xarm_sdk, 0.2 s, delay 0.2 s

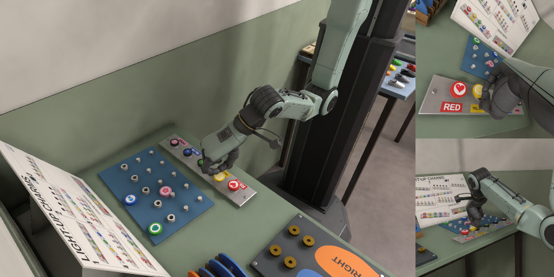R 527 -105 857, -5 -12 -99, 87 -49 2, 0, tips 21 47 127, 26 60 129, 8 54 76, -14 51 67. Camera 1038 282 1535, -58 -48 -65, -65 76 1
arm.set_servo_cartesian([526.6, -104.7, 856.8, 179.0, 7.7, 60.4])
arm.set_gripper_position(0)
arm.move_thumb(21.2, 47.1, 127.2)
arm.move_index(26.1, 60.5, 128.9)
arm.move_middle(8.4, 53.9, 75.9)
arm.move_ring(-14.2, 51.4, 67.3)

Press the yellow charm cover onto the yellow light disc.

arm.set_servo_cartesian([523.0, -111.3, 855.3, 179.1, 7.9, 60.4])
arm.set_gripper_position(1)
arm.move_thumb(22.9, 53.9, 124.9)
arm.move_index(26.0, 55.1, 126.7)
arm.move_middle(8.4, 54.0, 75.8)
arm.move_ring(-14.2, 51.3, 67.2)
